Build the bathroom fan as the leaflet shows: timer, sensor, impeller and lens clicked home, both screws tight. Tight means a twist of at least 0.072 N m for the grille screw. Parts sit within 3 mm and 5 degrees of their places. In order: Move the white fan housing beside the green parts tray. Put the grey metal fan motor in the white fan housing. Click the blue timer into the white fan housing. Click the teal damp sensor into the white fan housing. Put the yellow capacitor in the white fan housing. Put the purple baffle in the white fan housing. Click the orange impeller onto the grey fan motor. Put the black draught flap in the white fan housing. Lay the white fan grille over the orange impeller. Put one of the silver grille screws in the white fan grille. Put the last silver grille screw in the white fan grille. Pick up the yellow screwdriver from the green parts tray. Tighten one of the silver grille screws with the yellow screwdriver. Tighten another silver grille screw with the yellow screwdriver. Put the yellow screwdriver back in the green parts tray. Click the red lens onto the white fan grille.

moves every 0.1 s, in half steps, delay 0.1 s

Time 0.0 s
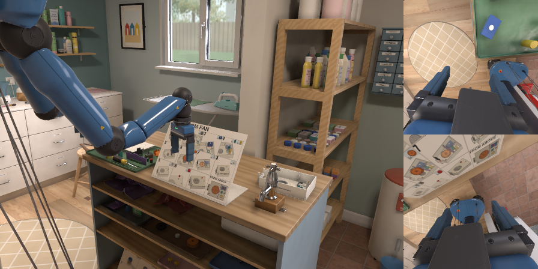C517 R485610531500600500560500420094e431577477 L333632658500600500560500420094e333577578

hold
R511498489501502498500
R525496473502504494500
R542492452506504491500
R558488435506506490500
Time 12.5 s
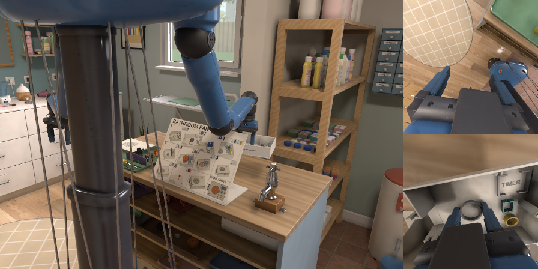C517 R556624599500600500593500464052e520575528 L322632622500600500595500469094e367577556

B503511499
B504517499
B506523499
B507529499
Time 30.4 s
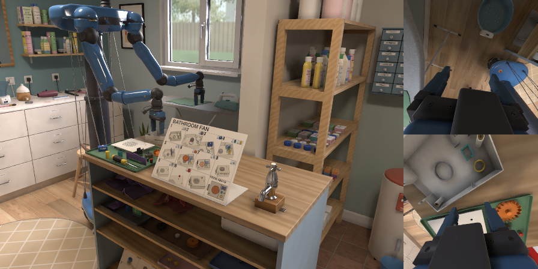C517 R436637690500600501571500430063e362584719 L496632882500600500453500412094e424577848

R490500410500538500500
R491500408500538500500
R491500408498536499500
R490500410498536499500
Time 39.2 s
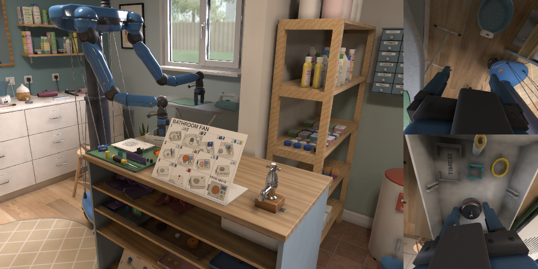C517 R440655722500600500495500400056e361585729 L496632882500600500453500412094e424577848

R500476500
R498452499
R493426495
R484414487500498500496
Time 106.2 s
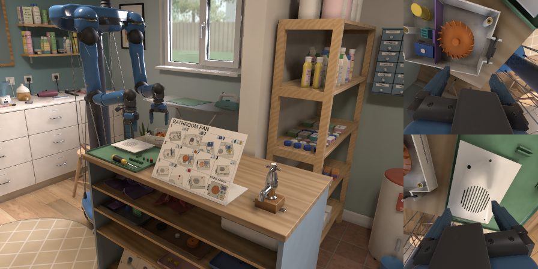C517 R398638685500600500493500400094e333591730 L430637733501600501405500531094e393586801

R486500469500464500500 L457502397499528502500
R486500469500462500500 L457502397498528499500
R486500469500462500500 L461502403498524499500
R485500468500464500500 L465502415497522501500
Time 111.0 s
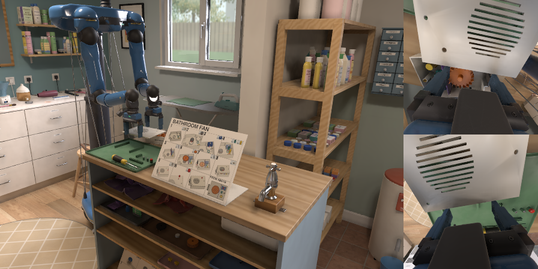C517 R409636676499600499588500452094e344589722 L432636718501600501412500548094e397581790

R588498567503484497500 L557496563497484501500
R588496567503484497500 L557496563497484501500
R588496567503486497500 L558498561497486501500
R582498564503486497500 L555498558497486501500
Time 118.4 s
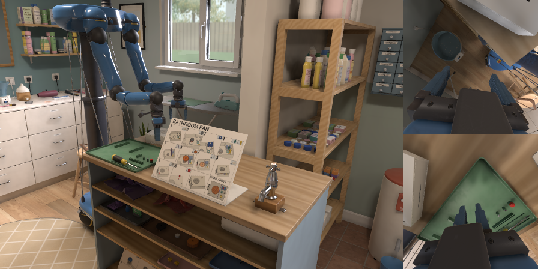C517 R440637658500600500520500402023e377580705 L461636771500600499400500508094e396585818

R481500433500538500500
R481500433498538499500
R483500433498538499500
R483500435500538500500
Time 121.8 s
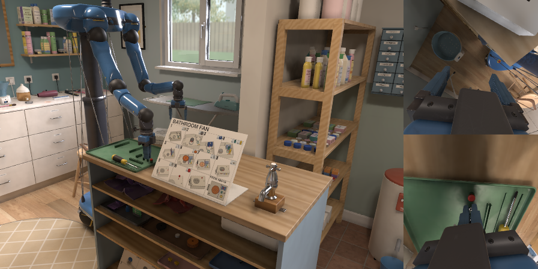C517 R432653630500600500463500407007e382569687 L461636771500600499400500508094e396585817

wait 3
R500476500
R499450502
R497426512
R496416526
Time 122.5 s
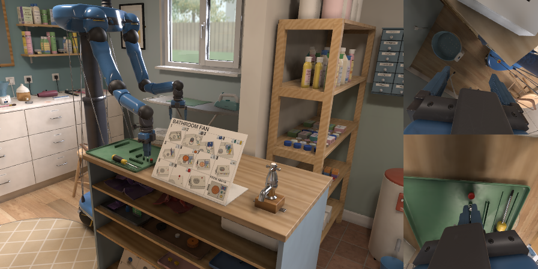C517 R432646630501600500463500407007e379572691 L461636771500600500400500508094e396585817

R490442558501498503500
R486476591
R484496607502498501500
R483500609
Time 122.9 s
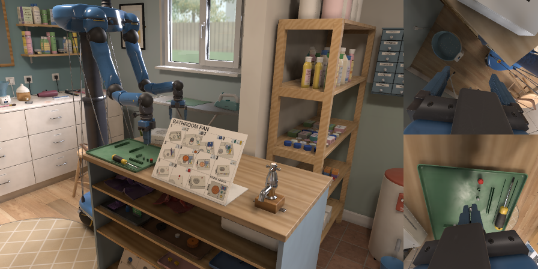C517 R430635645500600499464499407007e372581704 L461636771500600500400500508094e396585817

R483502609502498501500
R484502607
R482502607502498501500
R482502607502496501500
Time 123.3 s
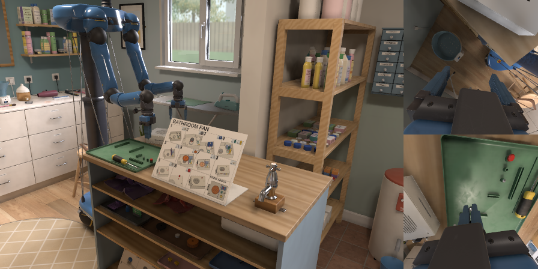C517 R426635668500600499465500406007e362588718 L461636771500600500400500508094e396585817

R484502607
R484500607
R484500607500498500500
R484502606
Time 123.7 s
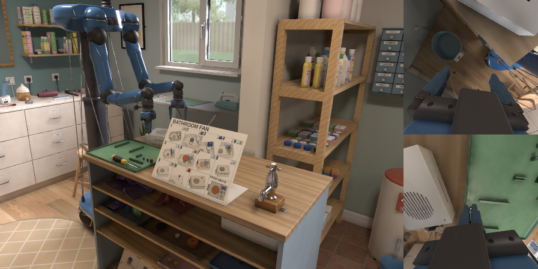C517 R423635692500600499467499406007e351590728 L461636771500600500400500508094e396585817

R484502595502498501500
R487502577
R493510551
R496516526
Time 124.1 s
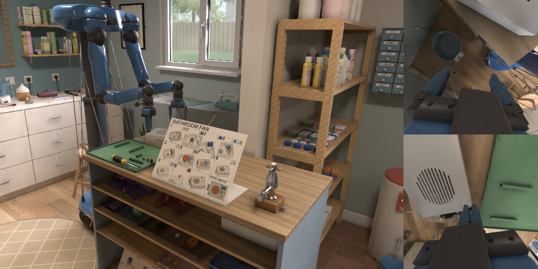C517 R420636710500600499468499405007e344591732 L461636771500600499400500508094e396585817

R500514511
R499510504
hold
R500500500
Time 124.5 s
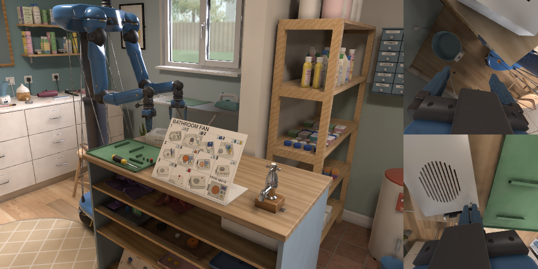C517 R420639713499600500468500405007e343591732 L461636771500600499400500508094e396585817

hold
hold
R501508498
R501514496
R499516497
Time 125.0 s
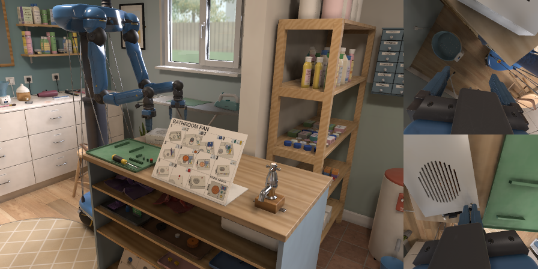C517 R420640712500600500468500405007e344591732 L461636771500600499400500508094e396585817

R498516499
R500514500
R500510500
hold
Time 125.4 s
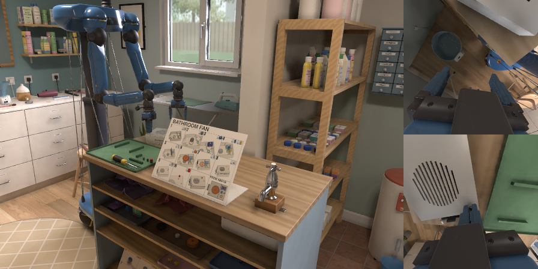C517 R420643712500600500468500405008e343591732 L461636771500600499400500508094e396585817

R500502500501500498500
hold
hold
hold
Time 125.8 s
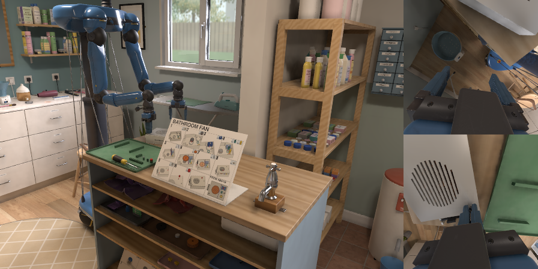C517 R420644712500600500468500405007e343591732 L461636771500600499400500508094e396585817

hold
hold
hold
hold
R501500498500500500512
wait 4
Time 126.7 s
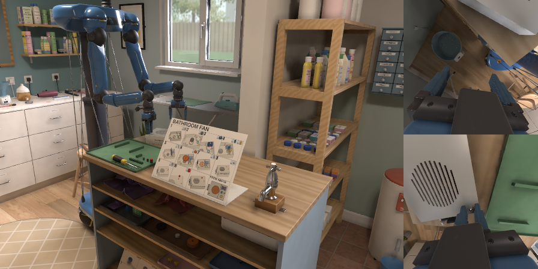C517 R420644712500600500468500405019e343591732 L461636771500600499400500508094e396585817

R499500502
R499488502
R500466500
R502458477500500500504
R504466439
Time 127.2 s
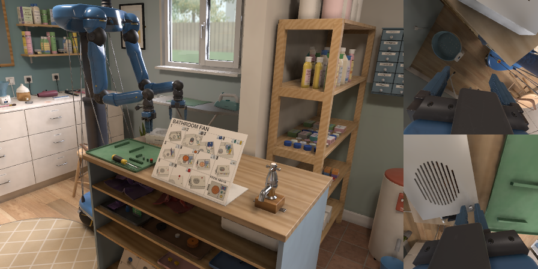C517 R420639711501600500468500405019e344591732 L461636771500600499400500508094e396585817

R507480410
R508494398499502502500
R509502396
R509504394500502500500
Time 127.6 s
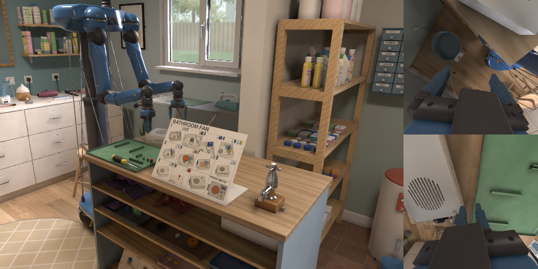C517 R422636692500600500467500405023e353590727 L461636771500600499400500508094e396585818

R508504393498502499500
R508502393498502499500
R507502395
R509504394497502501500
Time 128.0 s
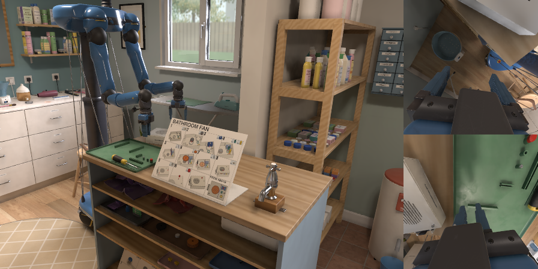C517 R423636669500600501466501406023e362587716 L461636771500600499400500508094e396585818

R509504394497504501500
R509502394
R506502402
R505502416
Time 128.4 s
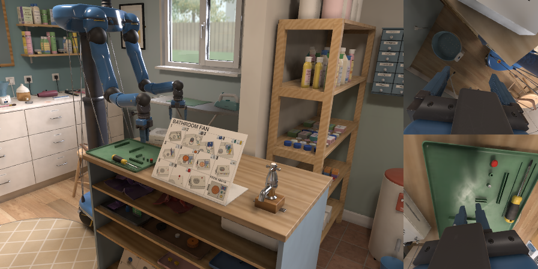C517 R425637645500600500465500406023e371581701 L461636771500600499400500508094e396585818

R504508441498502499500
R504518469
R503518488
R501510496
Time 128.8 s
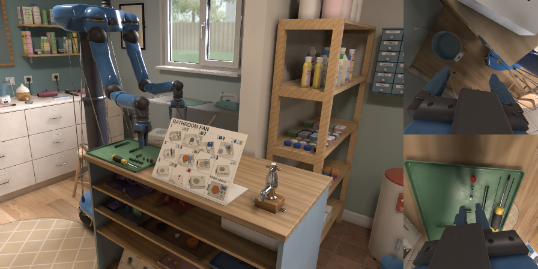C517 R426640635500600500464500407023e374577695 L461636771500600499400500508094e396585818

R500504500
R499502502500500500500
hold
R500500500
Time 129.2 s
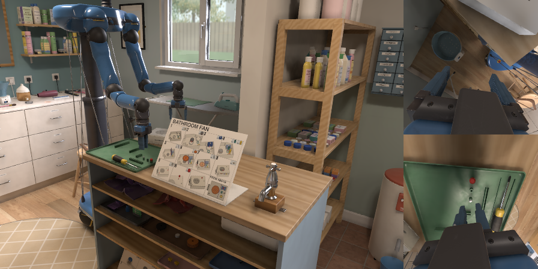C517 R426641634500600500464500407023e374577695 L461636771500600499400500508094e396585817

hold
R500500500
hold
R500508500
R500524500
R498538499
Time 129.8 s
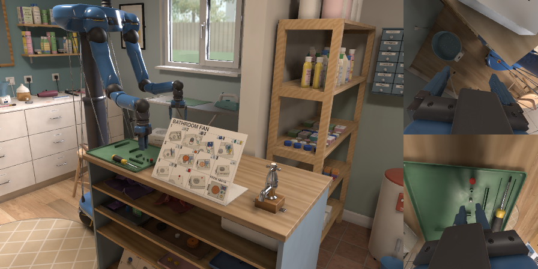C517 R426644634500600500464500407023e375577695 L461636771500600499400500508094e396585817

R498544499
R499540502
R499528502
R500516500
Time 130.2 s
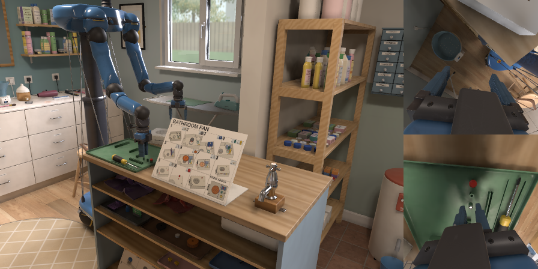C517 R426653634500600500464500407023e375576694 L461636771500600499400500508094e396585817

hold
hold
R500500500500500500477
hold
hold
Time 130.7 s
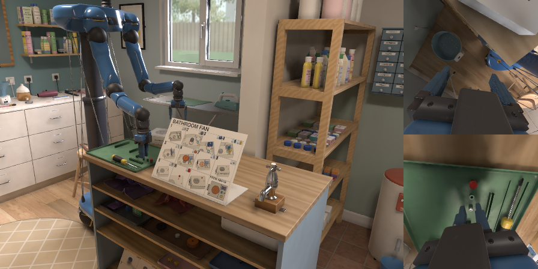C517 R426654634500600500464500407023e376576693 L461636771500600499400500508094e396585817

R500498500
hold
hold
hold
hold
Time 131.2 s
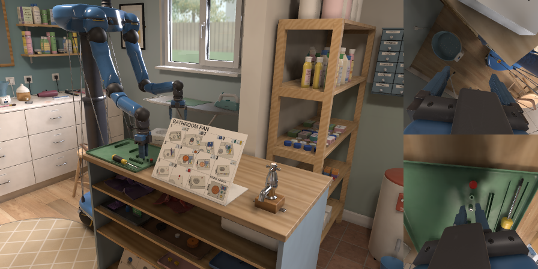C517 R426653634500600500464500407008e376576693 L461636771500600499400500508094e396585817

hold
hold
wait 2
R500476500
R501448503
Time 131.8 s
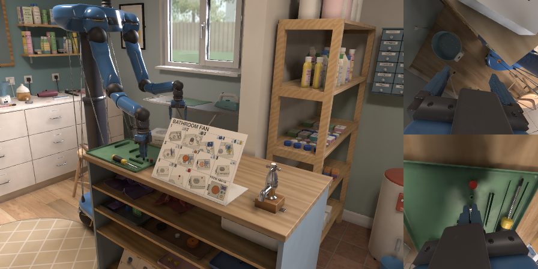C517 R426651634500600500464500407007e375576694 L461636771500600499400500508094e396585817

R506424513
R512416529
R529442559500498500500
R543480588
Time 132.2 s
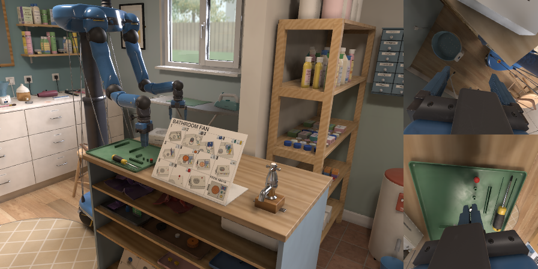C517 R429636641501600499464500407007e374579699 L461636771500600500400500508094e396585817

R551498600502498501500
R553500600502498501500
R553500600502498501500
R550500601
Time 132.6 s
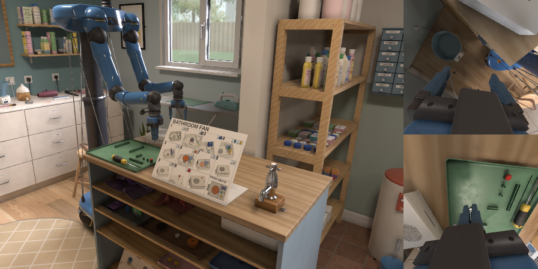C517 R441636663500600500466499406007e376582709 L461636771500600500400500508094e396585817

R549498599501498498500
R549500599501496498500
R551500600
R551500600
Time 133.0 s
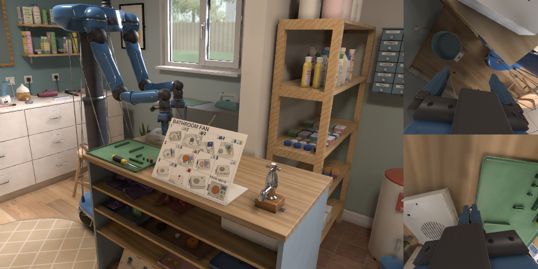C517 R452636685500600499467500405007e379582716 L461636771500600500400500508094e396585817

R551500600502498501500
R550500597
R545498587501498498500
R538500573501498498500
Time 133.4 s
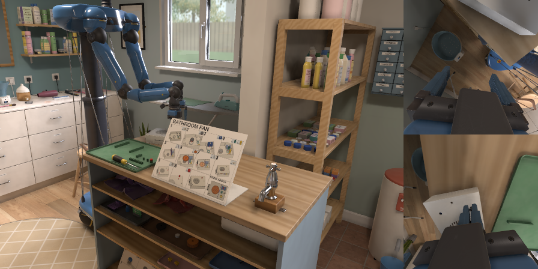C517 R463636706500600500468500405007e385580723 L461636771500600500400500508094e396585817

R524506548
R511514526
R505514509
R502508501
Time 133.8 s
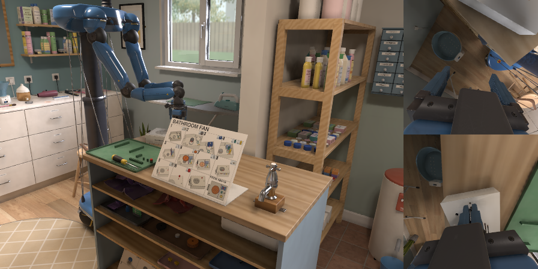C517 R467638713500600500469500405007e388579725 L461636771500600499400500508094e396585817

hold
hold
hold
hold
R500508500
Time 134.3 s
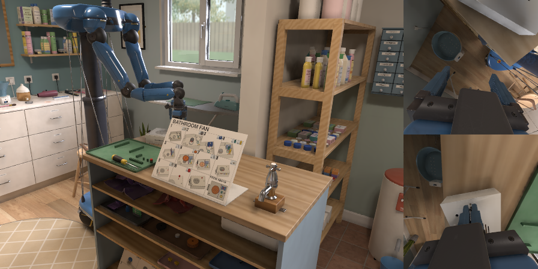C517 R467639713500600500469500405007e388579725 L461636771500600499400500508094e396585817

R500514500
R502516501
R502514501
R500514500
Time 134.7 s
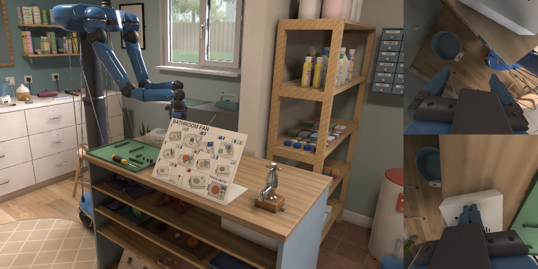C517 R468642713500600500469500405007e389578725 L461636771500600499400500508094e396585817

R498510499
R498506499
hold
hold
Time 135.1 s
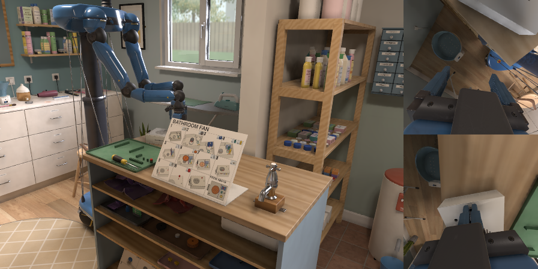C517 R467643713501600500469500405007e388578725 L461636771500600499400500508094e396585817

R500502500499500502512
hold
hold
hold
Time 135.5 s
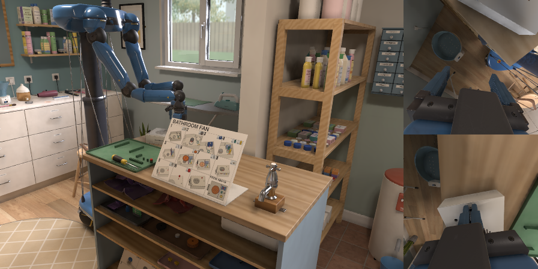C517 R467643713500600500469500405010e389578725 L461636771500600499400500508094e396585817

hold
hold
R498486499
R498466499
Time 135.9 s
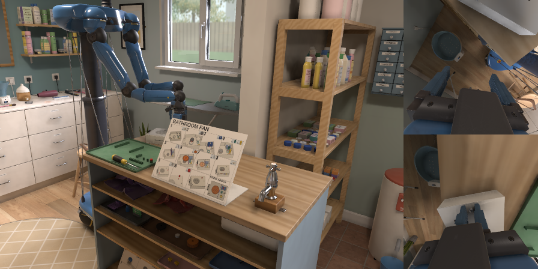C517 R467643713500600500469500405019e389578725 L461636771500600499400500508094e396585817

R486458482500502500522
R466464450500504500500
R449480426500506500500
R443494415500508500500
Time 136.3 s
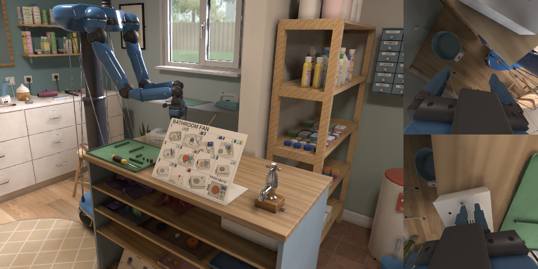C517 R461635703500600500466500406028e383581722 L461636771500600499400500508094e396585817

R440500412500508500500
R440502412500508500500
R441502415499510502500
R441502415499510502500
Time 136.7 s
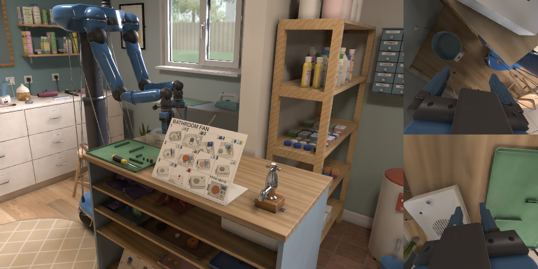C517 R448636684500600500460500408041e375584717 L461636771500600499400500508094e396585817

R442502413500508500500
R440502412498508499500
R440502412497508501500
R439504414499508502500
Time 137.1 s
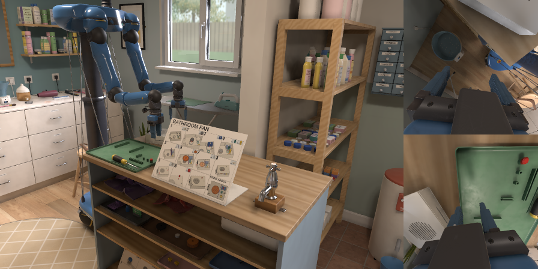C517 R434636664500600500454500411041e370584712 L461636771500600499400500508094e396585818

R441502415500508500500
R442502413500508500500
R442502413497510501500
R442500413497510501500
